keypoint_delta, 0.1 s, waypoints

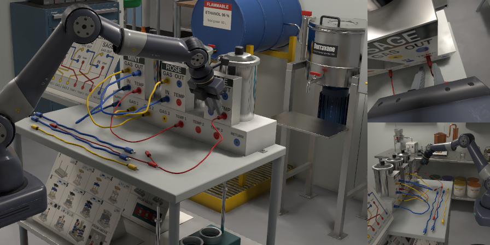R 113 558 1789, 33 87 37, 75 0 -66, 21. Base. Camera 703, 1 32 95, 100 -2 0

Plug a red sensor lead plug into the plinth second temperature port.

R468501483480498508488498520 B500500500
